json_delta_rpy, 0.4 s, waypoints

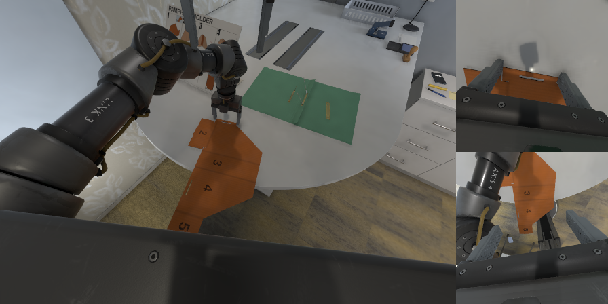R 455 46 1463, 0 0 -100, 0 -100 0, 110. L 646 71 1062, 0 0 -100, -19 -98 0, 94. Base. Head 6 57. Camera 119 7 1618, 54 6 -84, 11 -99 0

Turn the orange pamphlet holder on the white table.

{"right": {"position": {"x": 15.8, "y": -10.8, "z": -32.1}, "rotation": {"roll": 5.9, "pitch": 1.8, "yaw": 16.1}, "grip": 0.85}, "left": {"position": {"x": -0.4, "y": 2.0, "z": 14.8}, "rotation": {"roll": -0.1, "pitch": 0.1, "yaw": -1.0}, "grip": 0.99}, "head": {"pan": 0.1, "tilt": -0.1}}
